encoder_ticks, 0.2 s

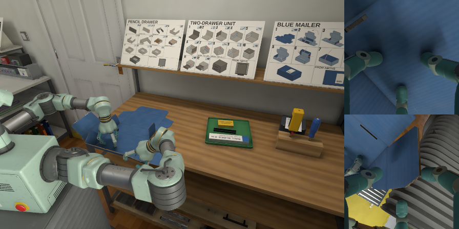R joints 66 114 -75 131 -62 68 -14, 246 -350 63, 20 68 -71, -98 13 -15, 60, tips 0 -38 147, 33 19 146, -32 19 146. L joints 97 -12 -94 80 -114 103 43, 408 -171 18, -1 0 -100, 96 -28 -1, 60, tips 0 38 147, 34 -19 146, -34 -19 147. Torso joints 204. Base. Camera -417 -634 738, 84 12 -53, 11 -99 -4
2796,3350,1195,3537,1340,2823,1886,60,0,-38,147,33,19,146,-32,19,146,3156,1908,976,2959,756,3222,2538,60,0,38,147,34,-19,146,-34,-19,147,204,0,0,2048

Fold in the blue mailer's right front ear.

2796,3349,1194,3538,1338,2820,1889,60,0,-38,147,33,19,147,-32,19,147,3145,1904,969,2946,762,3222,2525,65,0,42,147,35,-20,147,-33,-20,148,203,0,0,2048
